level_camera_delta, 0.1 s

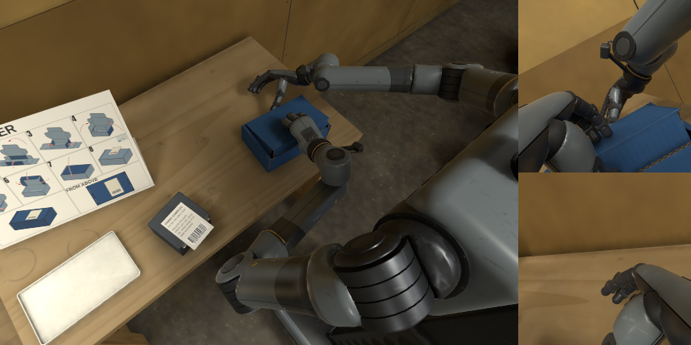R 56 830 720, -56 67 -48, -61 6 79, 91, tips 17 -8 122, 28 99 125, 6 99 125, -17 99 121. L 161 788 560, -9 87 49, 51 46 -73, 42, tips 16 -17 124, 26 -73 124, 6 -78 125, -15 -77 121. Base. Camera 1694, 5 88 47, 100 -5 0

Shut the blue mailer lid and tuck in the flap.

R500500500500500500501t499499500i501500500m500500500r500500500 L509507490482498496501t501501500i500497500m500502499r500497500 B500500500
